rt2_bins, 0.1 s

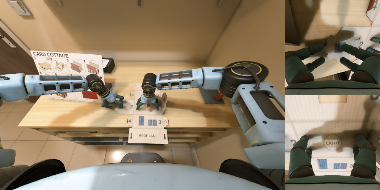R 426 -33 13, 0 0 -100, -2 -100 0, 112, tips 19 -66 131, 19 66 131, -19 66 131, -19 -66 131. L 431 168 13, 0 -26 -97, -1 -97 26, 36, tips 19 26 110, 19 -26 110, -19 -26 110, -19 26 110. Base. Head 0 54. Camera 122 1 553, 59 0 -81, 0 -100 0

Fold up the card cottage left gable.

0 128 128 128 128 128 128 26 128 128 128 128 128 128 128 128 128 128 128 128 128 126 125 128 128 128 174 128 128 128 128 128 128 128 128 128 128 128 128 128 128 128 128 128
